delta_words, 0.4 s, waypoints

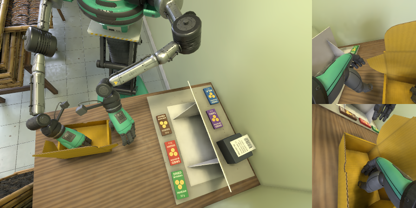R -264 748 123, 2 100 -1, 91 -2 -42, 26, tips 15 26 125, 21 67 125, 4 67 125, -12 68 121, -27 70 109. L -82 615 124, -13 97 -23, -71 7 70, 67, tips 15 -6 124, 21 -88 125, 4 -88 125, -12 -88 122, -27 -90 109. Base. Camera 1606, 11 91 41, 99 -12 0

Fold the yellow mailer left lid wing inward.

R left 1 down 11 near 1 tipright 1 close 15t496504500i500500500m500500500r500501500l500500500 L left 26 down 4 near 37 ccw 4 close 1t500500500i500500500m500500500r500500500l500500500 B500500500
